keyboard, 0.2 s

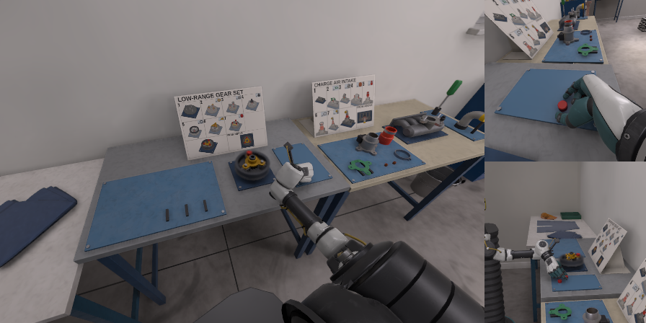R 242 626 606, -12 74 66, 98 0 17, 20, tips 16 23 125, 15 72 125, 6 44 74, -10 40 66, -21 39 60. Base. Head -33 43. Camera 640, 0 69 72, 100 0 0

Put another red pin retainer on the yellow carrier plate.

> x2 thumb 0 4 0 index 0 -2 0
